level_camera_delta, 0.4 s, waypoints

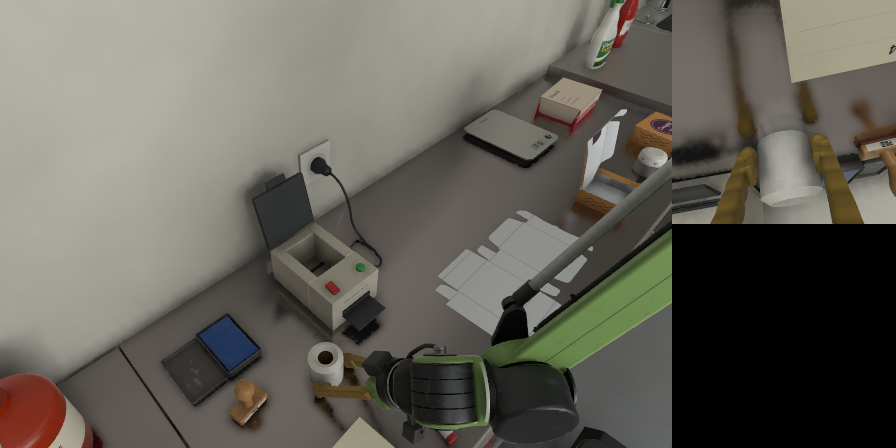R -6 728 395, -53 71 47, -67 -1 -74, 55. Camera 1631, 0 69 73, 100 1 0

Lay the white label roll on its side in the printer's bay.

R500497500500500500490
